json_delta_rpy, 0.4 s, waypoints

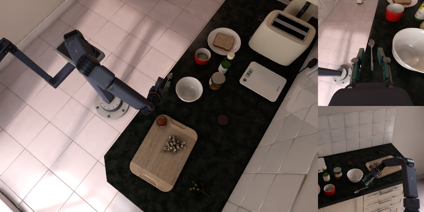R 569 118 82, -18 84 -52, 98 21 0, 36. Camera 821 -250 1029, -20 25 -95, 81 58 -2

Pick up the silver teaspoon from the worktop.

{"arm": {"position": {"x": -1.5, "y": 8.1, "z": -65.3}, "grip": 0.25}}
